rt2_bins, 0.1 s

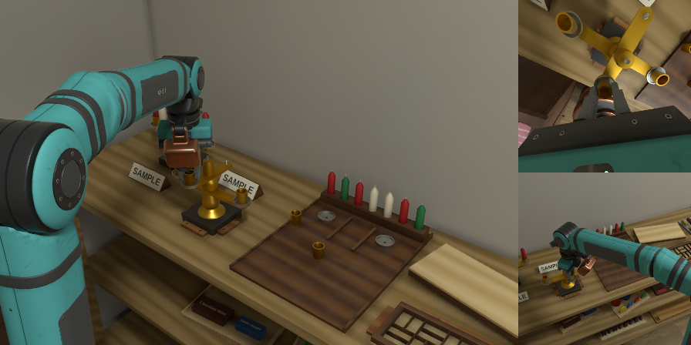R 544 333 159, 0 0 -100, 73 -68 0, 25. Camera -80 -537 782, 60 62 -51, 71 -70 -2

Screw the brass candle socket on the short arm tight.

0 128 128 128 128 128 169 172
